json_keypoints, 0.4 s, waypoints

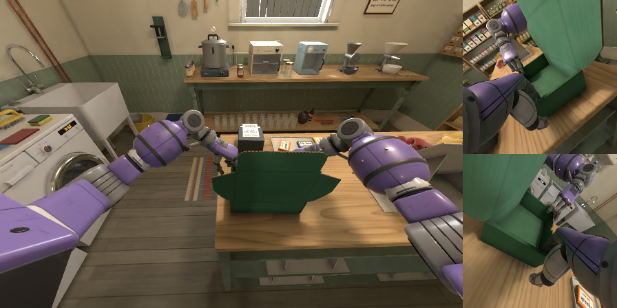R 577 -68 935, 8 3 -100, -21 98 1, 26, tips 15 16 124, 15 71 124, 6 43 74, -10 40 66. L 491 171 942, -5 -10 -99, -20 98 -9, 20, tips 15 -21 124, 18 -70 124, 6 -43 74, -10 -40 66. Base. Head 20 42. Camera 138 29 1379, 69 26 -67, 35 -94 0
{"right": {"points": [566.8, -71.0, 1054.6, 581.6, -89.9, 934.8, 572.2, -45.2, 935.3], "thumb": [15.0, 16.2, 124.3], "index": [14.9, 70.7, 123.9], "middle": [6.5, 43.3, 73.8], "ring": [-10.4, 40.1, 66.3]}, "left": {"points": [497.1, 183.3, 1061.5, 487.5, 190.2, 940.4, 495.4, 151.2, 944.1], "thumb": [15.5, -21.5, 124.2], "index": [17.6, -69.7, 124.4], "middle": [6.5, -43.2, 74.4], "ring": [-9.7, -40.3, 66.0]}, "base": [0.0, 0.0, 0.000], "head": [0.355, 0.738]}

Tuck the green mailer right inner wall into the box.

{"right": {"points": [566.6, -74.1, 1050.8, 582.3, -97.0, 931.2, 572.1, -46.9, 931.3], "thumb": [15.0, 8.2, 124.3], "index": [15.7, 72.8, 125.8], "middle": [6.4, 43.7, 73.1], "ring": [-10.4, 40.1, 65.5]}, "left": {"points": [495.8, 183.6, 1058.9, 485.1, 196.1, 937.5, 494.8, 148.3, 941.6], "thumb": [15.4, -12.2, 124.2], "index": [16.7, -73.2, 124.8], "ring": [-9.7, -40.3, 66.1]}, "head": [0.357, 0.737]}
